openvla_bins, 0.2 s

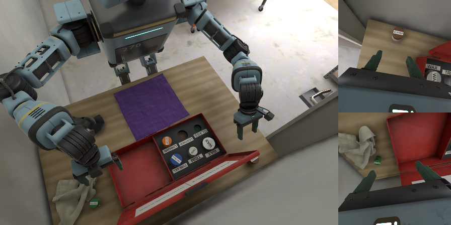R -228 216 655, 8 65 75, 90 -38 23, 110. L 342 90 819, 20 80 56, -89 39 -24, 67. Base. Camera 1690, 5 -45 -89

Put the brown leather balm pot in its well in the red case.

118 126 129 128 128 128 255 128 128 128 128 128 128 155 134 135 129
